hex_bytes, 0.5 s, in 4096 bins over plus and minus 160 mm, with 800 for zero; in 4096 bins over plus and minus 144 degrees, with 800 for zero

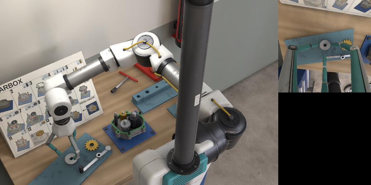R -264 1273 848, 0 100 0, 98 0 21, 57, tips 0 -35 199, 30 18 200, -30 17 199. Base. Camera 1342, 1 74 68, 100 -1 0

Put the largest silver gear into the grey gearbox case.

7FF813A0E800800800ACE800800800800800800800800800800800800
